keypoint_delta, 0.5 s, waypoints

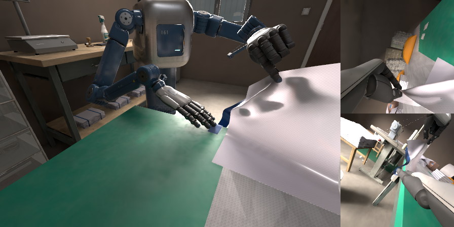R 57 402 613, 15 98 -9, 86 -18 -48, 42, tips 79 147 106, 38 204 137, 6 218 145, -25 206 138, -57 175 121. L 329 136 468, 35 65 -68, 59 41 70, 0, tips 18 -57 177, 24 -74 179, 9 -64 89, -14 -61 80, -31 -59 72. Camera 1062, 0 49 87, 100 0 0

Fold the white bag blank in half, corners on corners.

R510503488498499502494503514t500500500i500500500m501494507r499499500 L493488485t505486496i502515495m500500500r500500500l501500500
